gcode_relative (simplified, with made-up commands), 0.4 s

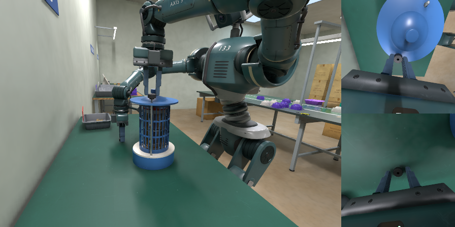R 501 -124 22, 0 -1 -100, -1 100 -1, 41. L 426 134 266, 1 0 -100, -99 17 -1, 23. Base. Camera 552 623 320, -35 -91 -24, -94 35 4

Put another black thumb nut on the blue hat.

T1 G91 G1 X-0.7 Y-0.3 Z-0.5 A0.0 B0.0 C0.0 S0.6
T2 G91 G1 X0.0 Y0.0 Z0.0 A0.0 B0.0 C0.0 S0.0
